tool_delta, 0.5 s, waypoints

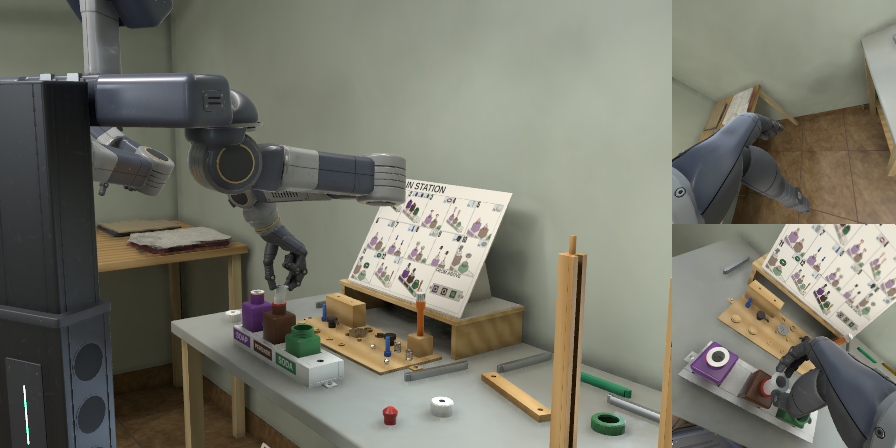R -121 398 1563, -12 99 -5, 83 13 55, 24, tips 15 28 124, 24 67 125, 7 67 125, -10 43 56, -22 42 51. L -578 235 1944, 0 100 0, -45 0 -89, 96, tips 15 12 123, 21 -106 124, 4 -106 125, -13 -107 122, -28 -104 102. Base. Camera 564, 0 17 99, 100 0 0

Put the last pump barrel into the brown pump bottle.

R499495520481500499486t501511497i499494499m500495498r500500500l500500500 L500500500 B500500500
